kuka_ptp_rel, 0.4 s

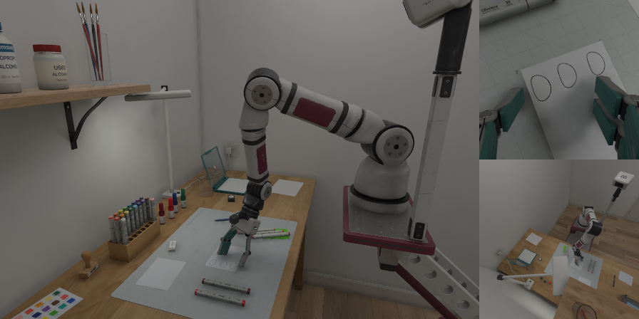R joints -19 62 -17 124 124 44 1, 659 126 773, 25 42 -87, 91 -41 7, 76. Torso joints 476. Camera 361 958 1384, 30 -91 -29, -95 -31 0

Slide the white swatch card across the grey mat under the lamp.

PTP_REL {A1 1.23, A2 0.33, A3 0.10, A4 -2.17, A5 -2.35, A6 -0.93, A7 1.79}
